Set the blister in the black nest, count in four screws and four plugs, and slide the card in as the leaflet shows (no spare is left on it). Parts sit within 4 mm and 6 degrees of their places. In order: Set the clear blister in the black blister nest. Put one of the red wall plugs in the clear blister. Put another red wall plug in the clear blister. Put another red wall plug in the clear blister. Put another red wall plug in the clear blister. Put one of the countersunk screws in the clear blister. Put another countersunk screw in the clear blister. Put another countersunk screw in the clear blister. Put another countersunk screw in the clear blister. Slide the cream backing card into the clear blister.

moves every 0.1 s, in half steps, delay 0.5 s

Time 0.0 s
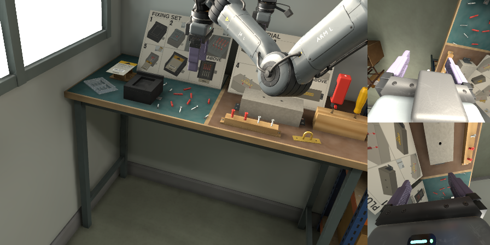C531 R585602586500600500471500404094e651504597 L521598504500600500529500596094e565571431

hold
B500500502
B500499509
B501497517
B502495526
B502494534
B502493541
B502492548
B503491555
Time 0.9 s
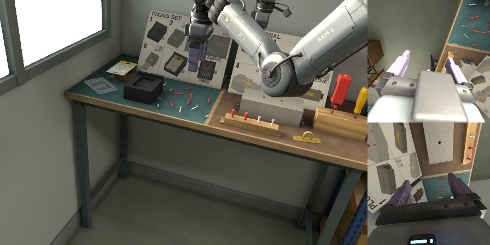C531 R582603585500600500474500404094e647504598 L520598501500600500526500596094e566571430

B504490561
B504488566
B504488571
B504488574
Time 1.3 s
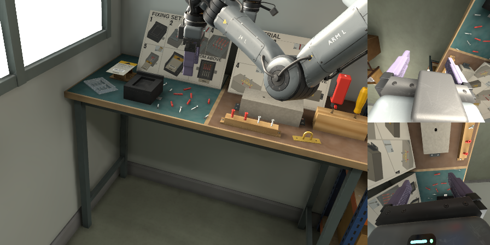C531 R565602582500600500486500401094e629504603 L514598491500600500514500599094e569571426

B504487577
B505487579
B505487580
B505486580
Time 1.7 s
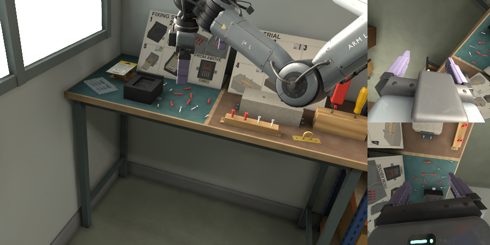C531 R540602573500600500506500400094e597504606 L508598473500600500494500600094e575571421

B504486579
B504487577
B505488575
B505488571
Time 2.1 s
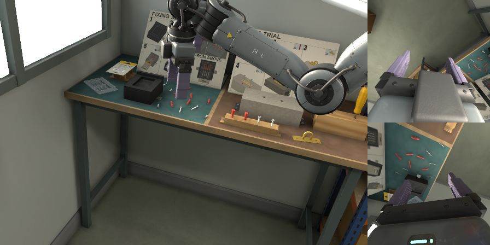C531 R515602557500600500527500404094e569504603 L506598453500600500473500596094e581571417

B504489566
B503490561
B503491556
B503492550
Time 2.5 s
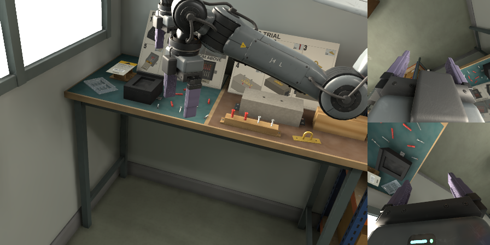C531 R490602531500600500552500415094e526504587 L509598428500600500447500585094e593571413

B502493542
B501494534
B501495527
B501496519
